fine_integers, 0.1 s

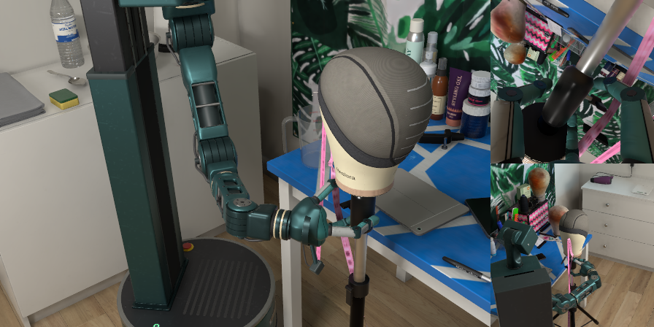R 512 -412 134, 85 53 -4, -53 85 0, 75, tips 0 -44 153, 41 23 153, -40 23 154. Camera 481 -1400 833, -17 84 -51, 98 16 -6
51223,-41231,13355,-4477,15629,4284,7539,0,-4448,15312,4052,2340,15335,-4045,2336,15354

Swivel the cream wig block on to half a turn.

51106,-41207,13341,-4500,15615,4307,7549,0,-4448,15212,4206,2424,15418,-3945,2236,15254
